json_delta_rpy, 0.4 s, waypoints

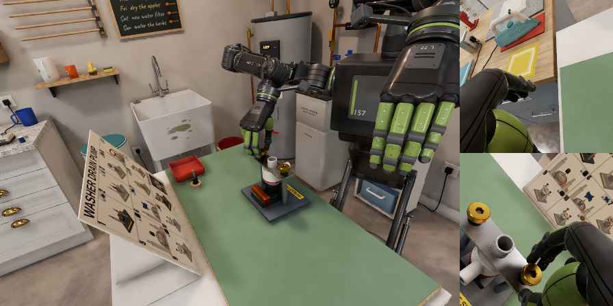R 416 -221 155, 1 2 -100, 100 -7 0, 31, tips 16 24 124, 24 70 126, 6 70 125, -10 40 66, -21 39 59. L 526 93 305, 0 0 -100, -100 0 0, 96, tips 15 12 123, 21 -106 124, 4 -106 125, -13 -107 122, -28 -104 102. Base. Camera 911 131 496, -62 -61 -49, -64 76 -12

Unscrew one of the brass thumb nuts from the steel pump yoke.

{"right": {"position": {"x": 1.2, "y": 1.1, "z": -1.3}, "rotation": {"roll": -0.4, "pitch": 0.9, "yaw": -53.9}, "thumb": {"thumb_x": -0.2, "thumb_y": -0.4, "thumb_z": 0.0}, "index": {"index_x": 0.2, "index_y": 0.5, "index_z": -0.6}, "middle": {"middle_x": 0.0, "middle_y": 0.4, "middle_z": 0.1}, "ring": {"ring_x": 0.0, "ring_y": 0.0, "ring_z": -0.3}, "little": {"little_x": 0.2, "little_y": 0.0, "little_z": 0.1}}, "left": {"position": {"x": 0.1, "y": 1.5, "z": -0.4}, "rotation": {"roll": -0.1, "pitch": 0.0, "yaw": 0.0}}}
